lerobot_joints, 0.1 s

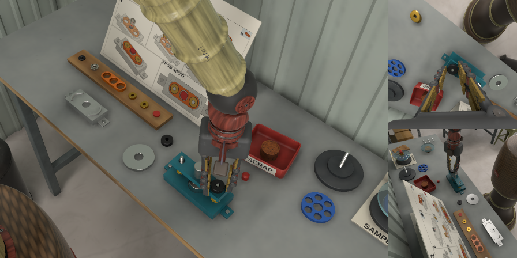R joints 3 12 41 99 0 27 -54, 516 -27 88, 1 0 -100, -78 63 -1, 34. Torso joints 260. Camera 176 -401 867, 37 52 -77, 84 -54 4
{"j1.pos": 3.2, "j2.pos": 11.7, "j3.pos": 41.0, "j4.pos": 99.2, "j5.pos": -0.1, "j6.pos": 27.4, "j7.pos": -54.4, "grip.pos": 25, "t1.pos": 260.0}

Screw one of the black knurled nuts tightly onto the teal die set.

{"j1.pos": 3.3, "j2.pos": 11.8, "j3.pos": 40.9, "j4.pos": 99.1, "j5.pos": 0.4, "j6.pos": 27.6, "j7.pos": -84.4, "grip.pos": 25, "t1.pos": 260.0}
